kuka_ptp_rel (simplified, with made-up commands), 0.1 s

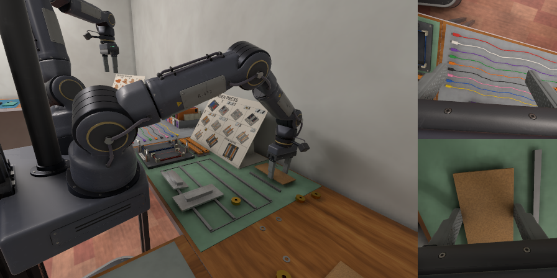R joints 14 64 0 55 -22 58 -79, 621 -336 24, 0 0 -100, -97 25 0, 71. L joints 15 -1 -17 85 -17 85 -32, 321 481 365, 0 0 -100, 0 100 0, 110. Torso joints 562. Base. Camera -60 -624 408, 66 66 -35, 72 -69 4

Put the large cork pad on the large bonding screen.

R: PTP_REL {A1 -0.48, A2 -2.18, A3 -0.10, A4 1.75, A5 0.11, A6 0.55, A7 0.69}
R: GRIP(66.4)
